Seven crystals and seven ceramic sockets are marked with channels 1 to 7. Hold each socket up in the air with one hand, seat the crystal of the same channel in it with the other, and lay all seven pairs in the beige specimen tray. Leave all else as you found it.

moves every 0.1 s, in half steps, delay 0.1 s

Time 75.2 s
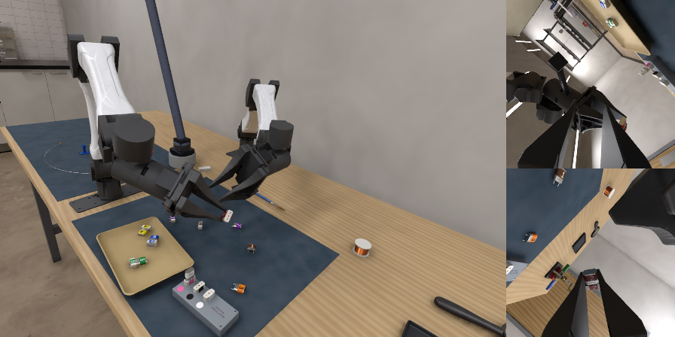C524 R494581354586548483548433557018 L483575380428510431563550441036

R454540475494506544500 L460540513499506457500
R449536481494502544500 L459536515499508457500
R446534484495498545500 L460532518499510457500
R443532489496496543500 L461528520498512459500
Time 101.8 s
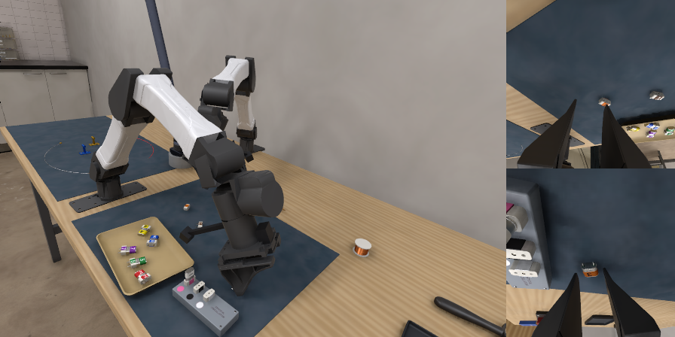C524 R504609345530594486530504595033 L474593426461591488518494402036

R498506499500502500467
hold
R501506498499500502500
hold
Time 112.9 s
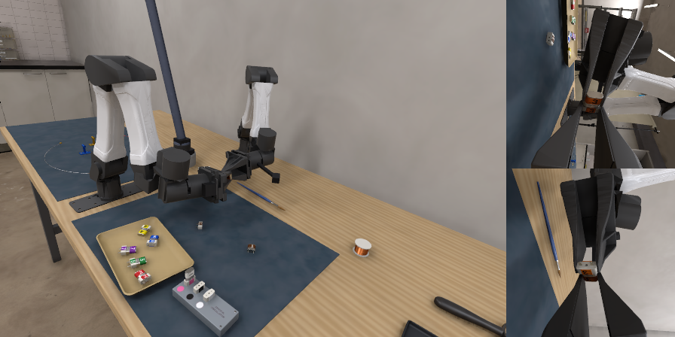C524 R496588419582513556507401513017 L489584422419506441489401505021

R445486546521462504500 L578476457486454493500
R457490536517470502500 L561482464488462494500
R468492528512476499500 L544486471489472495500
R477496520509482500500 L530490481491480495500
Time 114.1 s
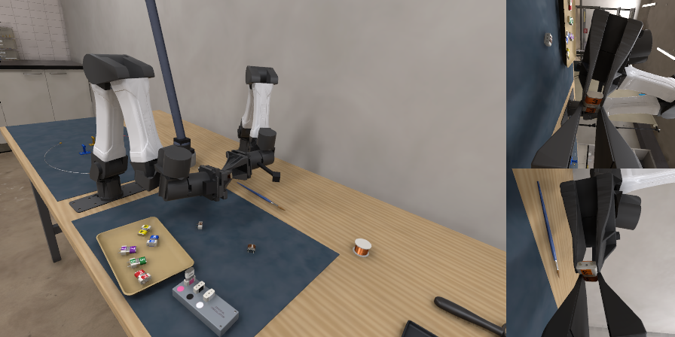C524 R497587418583513555506401515017 L487583423418505444489401507021

R504498493498504499500 L498508504504504500500
R503498495500500500510 L504506500504500500500
R502498496500500500507
hold
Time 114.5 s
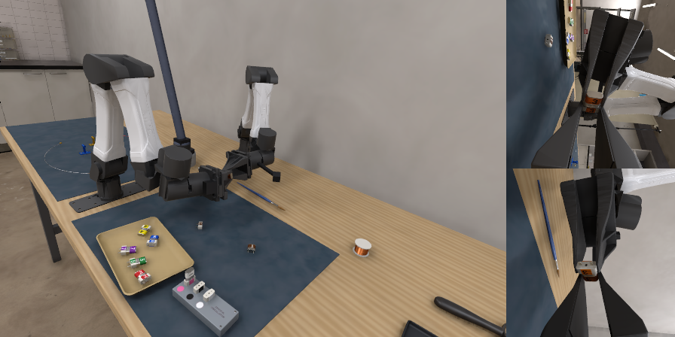C524 R497586417583513555505401515024 L487583423418505443489401507021

hold
hold
R502498496 L499502502
R505498494
hold
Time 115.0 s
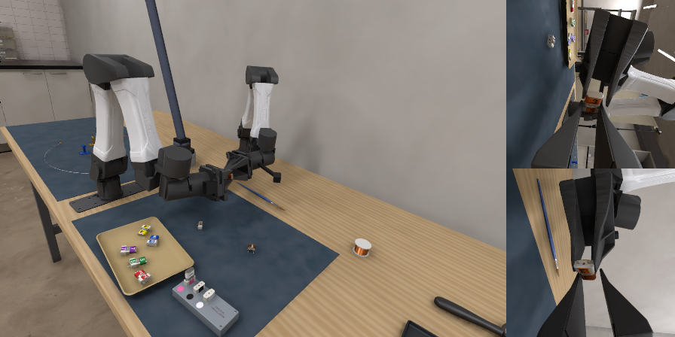C524 R497586417583513555505401515025 L487584423418506443489401506021

hold
hold
R501500498500500500475
hold
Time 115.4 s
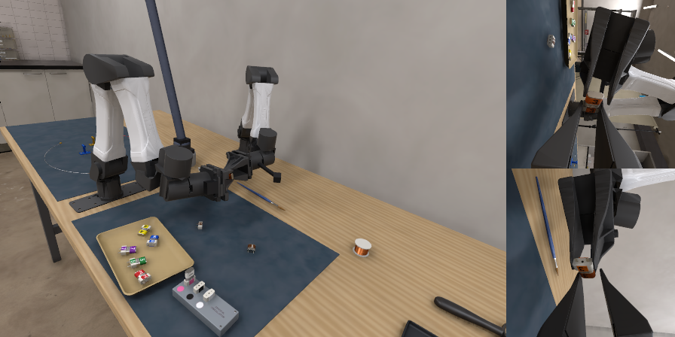C524 R498586417583513555505401515024 L487584423418506443489401506021

L499504502502500501500
hold
R496500504503496499500 L509502496500496500500
R486500515506490501500 L523500489500488500500
R476498526510482503500 L538496479499480497500
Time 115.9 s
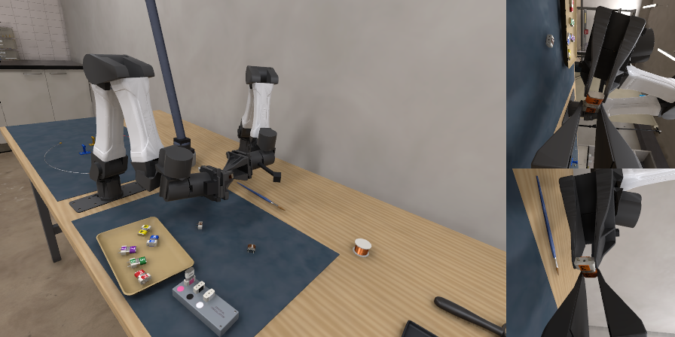C524 R498587417583513555505401515018 L488584423418505443489401507021

R465498534513476505500 L551492470496472496500
R452496541518470505500 L565486461494464495500
R444496548522464505500 L576476456489456495500
R435496557526458506500 L588468450486448493500
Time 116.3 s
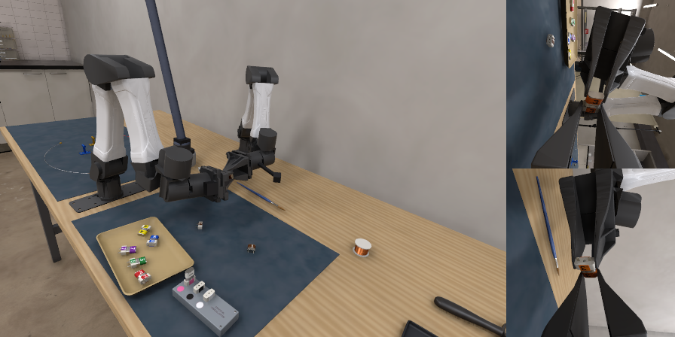C524 R497587417582513556506401515018 L488584422419506442488401506021

R425496563529450508500 L600460445479442492500
R423490569528448507500 L606460441479438492500
R422486570527450509500 L609466439482434491500
R427484564523454507500 L600470443484440492500
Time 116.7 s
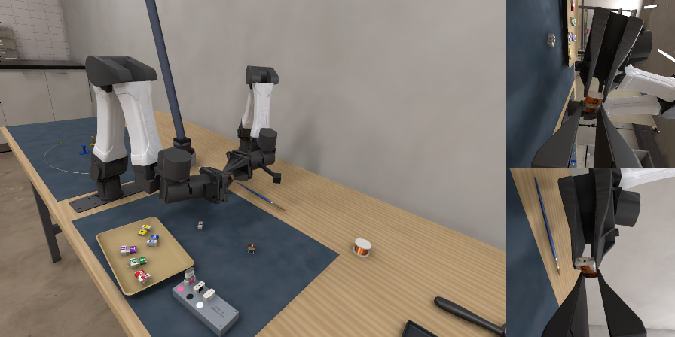C524 R497588418582513556508401512018 L489584422419506441489401505021

R439484554521458504500 L583474450486448493500
R451488545517464502500 L565476459486458493500
R462490535513470500500 L550480467489468495500
R470494528510476498500 L535484475491476495500
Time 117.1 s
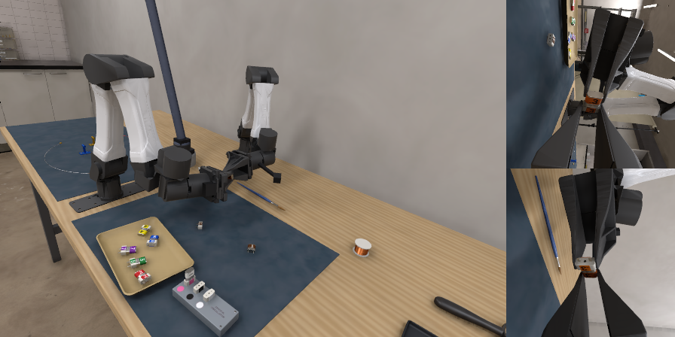C524 R497587418583514554508401514018 L489584423419506442489401505021

R482494518506484496500 L519490485495486497500
R493494510502492496500 L504494496496494498500
R504494497496500496500 L491498504500504500500
R508494493496504496500 L485502508500508500500
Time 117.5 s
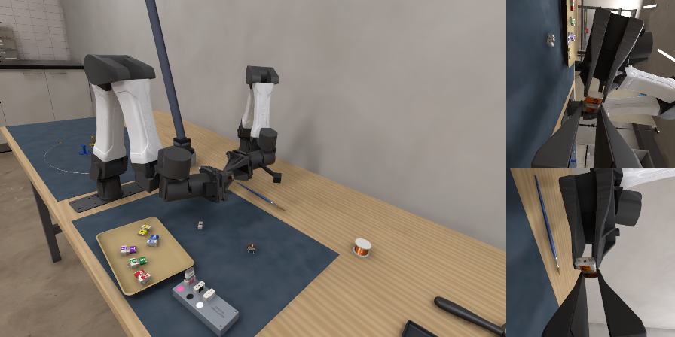C524 R498587417583513554506401515018 L487584423418505444490401506021

L487502507
R505496494496502498500
hold
hold
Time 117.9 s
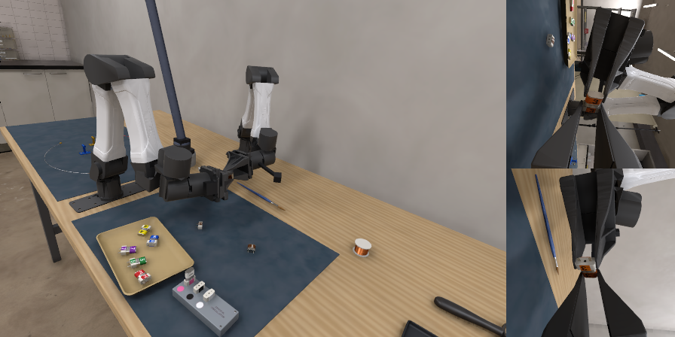C524 R498587417583513554505401516018 L487583423417505444489401506021

hold
R501498498500502500500 L497502501502502501500
R497500501500498500500 L502500496500498500515
L502498496
R499500502
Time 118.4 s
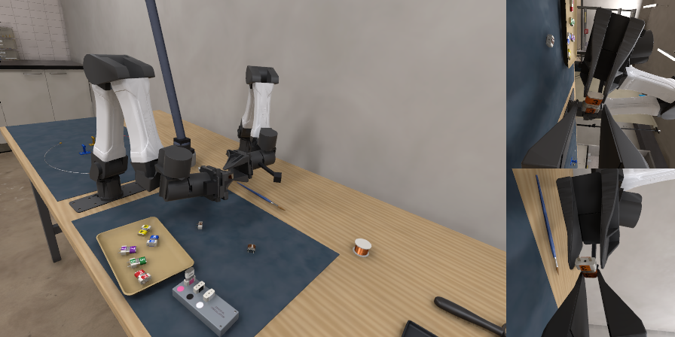C524 R498587417583513554505401516018 L487583423418505443489401506036

R500500500502500501500
L502500501502498501500
R495500493500502500500 L510496503504496504500
R491500482497506501500 L516492504509490509500
R489502472494510504500 L514488498513484513500
